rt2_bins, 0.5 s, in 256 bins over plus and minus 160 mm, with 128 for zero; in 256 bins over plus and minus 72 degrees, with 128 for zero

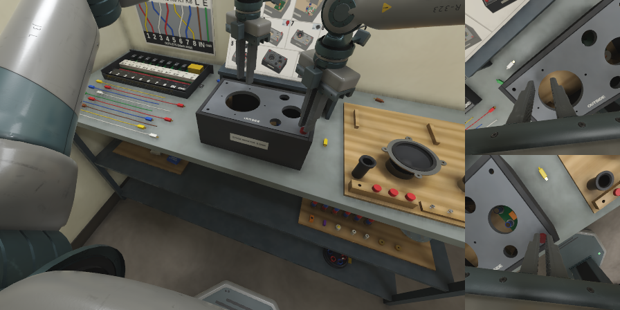R 579 -14 959, 0 0 -100, -71 -70 0, 12. L 715 199 979, 0 0 -100, -51 -86 0, 32. Base. Camera 129 27 1322, 60 22 -77, 34 -94 0

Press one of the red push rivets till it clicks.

0 128 128 122 128 128 128 241 128 128 128 128 128 128 191 128 128 128
